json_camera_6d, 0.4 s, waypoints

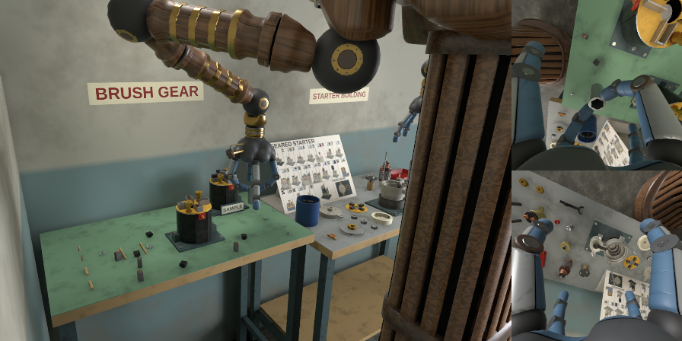R 692 -135 1500, -3 95 31, -99 2 -16, 195, tips 0 -110 179, 109 0 179, 0 109 179, -109 0 179. L -10 64 1144, -4 95 31, -100 -1 -10, 25, tips 0 23 162, 122 0 174, 0 -22 162, -120 0 175. Base. Camera 1373, 3 -95 -31
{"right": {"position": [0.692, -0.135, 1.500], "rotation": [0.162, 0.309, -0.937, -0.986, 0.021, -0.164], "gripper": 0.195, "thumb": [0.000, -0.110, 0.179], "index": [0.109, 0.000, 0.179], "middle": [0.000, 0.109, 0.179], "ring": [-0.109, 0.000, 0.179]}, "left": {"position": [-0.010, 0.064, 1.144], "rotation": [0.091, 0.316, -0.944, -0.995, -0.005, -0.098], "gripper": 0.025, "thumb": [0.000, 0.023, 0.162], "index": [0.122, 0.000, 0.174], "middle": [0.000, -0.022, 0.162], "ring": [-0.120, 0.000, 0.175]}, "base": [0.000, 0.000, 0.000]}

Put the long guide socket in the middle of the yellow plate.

{"right": {"position": [0.692, -0.135, 1.500], "rotation": [0.162, 0.309, -0.937, -0.986, 0.022, -0.164], "gripper": 0.195, "thumb": [0.000, -0.110, 0.179], "index": [0.109, 0.000, 0.179], "middle": [0.000, 0.109, 0.179], "ring": [-0.109, 0.000, 0.179]}, "left": {"position": [-0.106, 0.029, 1.114], "rotation": [-0.095, 0.305, -0.948, -0.995, -0.058, 0.081], "gripper": 0.010, "thumb": [0.000, 0.017, 0.159], "index": [0.116, 0.000, 0.176], "middle": [0.000, -0.012, 0.156], "ring": [-0.116, 0.000, 0.177]}, "base": [0.000, 0.000, 0.000]}
